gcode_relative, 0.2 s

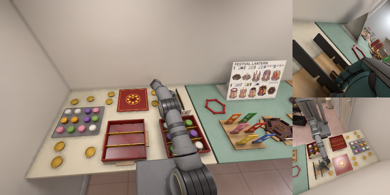R 623 -87 36, 0 -12 -99, 2 -99 12, 17, tips 13 24 104, 18 54 105, 3 54 105. Base. Head -5 48. Camera 19 153 733, 67 -5 -74, -8 -100 0

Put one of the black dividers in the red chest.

G91 G1 X0.0 Y0.0 Z0.0 A0.0 B0.0 C0.0 S13.9
M100 (thumb) -0.2 3.1 0.0
M100 (index) 0.0 -3.1 0.0
M100 (middle) 0.0 -2.1 0.0
